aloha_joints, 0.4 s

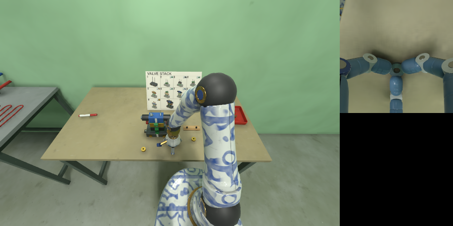R joints -8 31 17 130 -24 21 45, 380 134 -1, 0 1 -100, 100 -1 0, 16, tips 0 -16 132, 14 8 132, -14 8 132. Torso joints 569. Base. Head 0 48. Camera 19 151 732, 67 0 -74, 0 -100 0
[-0.137, 0.544, 0.290, 2.269, -0.413, 0.369, 0.786, 0.11, 0.000, -0.016, 0.132, 0.014, 0.008, 0.132, -0.014, 0.008, 0.132, 0.569, 0.000, 0.000, 0.000, 0.001, 0.839]

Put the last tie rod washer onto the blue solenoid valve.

[-0.088, 0.474, 0.347, 2.268, -0.363, 0.443, 0.742, 0.01, 0.000, -0.014, 0.131, 0.009, 0.005, 0.129, -0.009, 0.006, 0.129, 0.569, 0.000, 0.000, 0.000, 0.002, 0.839]
